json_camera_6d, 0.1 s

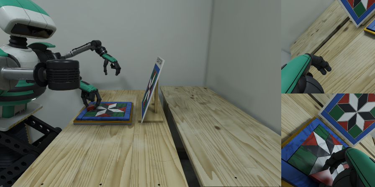R -250 61 912, 4 98 21, 100 -4 -2, 26, tips 15 26 124, 24 68 125, 6 67 125, -10 43 56, -22 42 51. L -200 -139 1226, 0 96 27, -98 -5 17, 60, tips 15 -9 124, 24 -84 125, 7 -85 126, -10 -40 66, -21 -39 59. Base. Camera 1155, 0 -96 -27
{"right": {"position": [-0.250, 0.061, 0.912], "rotation": [0.013, -0.207, 0.978, 0.999, -0.039, -0.021], "gripper": 0.026, "thumb": [0.015, 0.026, 0.124], "index": [0.024, 0.068, 0.125], "middle": [0.006, 0.067, 0.125], "ring": [-0.010, 0.043, 0.056], "little": [-0.022, 0.042, 0.051]}, "left": {"position": [-0.200, -0.139, 1.226], "rotation": [-0.180, 0.268, -0.946, -0.984, -0.052, 0.173], "gripper": 0.060, "thumb": [0.015, -0.009, 0.124], "index": [0.024, -0.084, 0.125], "middle": [0.007, -0.085, 0.126], "ring": [-0.010, -0.040, 0.066], "little": [-0.021, -0.039, 0.059]}, "base": [0.000, 0.000, 0.000]}

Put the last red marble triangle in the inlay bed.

{"right": {"position": [-0.249, 0.064, 0.911], "rotation": [0.011, -0.255, 0.967, 1.000, 0.009, -0.009], "gripper": 0.012, "thumb": [0.016, 0.038, 0.121], "index": [0.023, 0.061, 0.123], "middle": [0.006, 0.061, 0.123], "ring": [-0.010, 0.042, 0.056], "little": [-0.022, 0.042, 0.050]}, "left": {"position": [-0.199, -0.139, 1.225], "rotation": [-0.180, 0.268, -0.946, -0.984, -0.052, 0.173], "gripper": 0.060, "thumb": [0.015, -0.009, 0.124], "index": [0.024, -0.084, 0.125], "middle": [0.007, -0.085, 0.126], "ring": [-0.010, -0.040, 0.066], "little": [-0.021, -0.039, 0.059]}, "base": [0.000, 0.000, 0.000]}
